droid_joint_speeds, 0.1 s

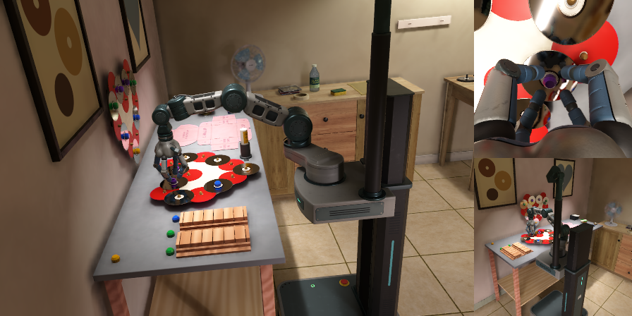R joints 63 -60 54 51 -1 74 14, 656 -172 69, 1 0 -100, 96 -28 0, 41, tips 0 -30 157, 30 0 157, 0 30 157, -30 0 157. Torso joints 584. Base. Camera 389 1329 793, -1 -91 -41, -100 5 -9

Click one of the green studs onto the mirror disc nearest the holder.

[-0.20, -0.36, -0.18, 0.27, 0.21, -0.05, 0.57, 0.74, 0.000, 0.000, 0.000, 0.000, 0.000, 0.000, 0.000, 0.000, 0.000, 0.000, 0.000, 0.000, -0.001, 0.000, 0.000, 0.00]
